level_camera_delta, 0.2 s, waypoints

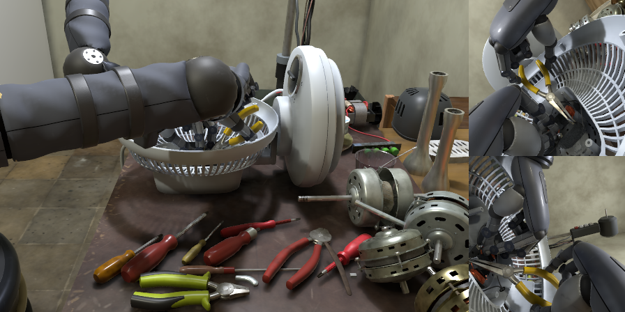R 21 279 673, 49 74 47, -30 -36 88, 31, tips 14 15 124, 14 77 125, 6 45 63, -10 43 56, -22 41 51. L -55 346 697, 39 92 6, -92 39 -1, 0, tips 14 -40 123, 23 -48 125, 6 -57 125, -10 -41 60, -22 -40 54. Camera 396, 1 45 89, 100 -2 0

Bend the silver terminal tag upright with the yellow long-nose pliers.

R499502500503499499486t503523496i503475494m500500500r500500500l500500500 L498514502500500503500t502498500i500502499m500507499r500500500l500500500
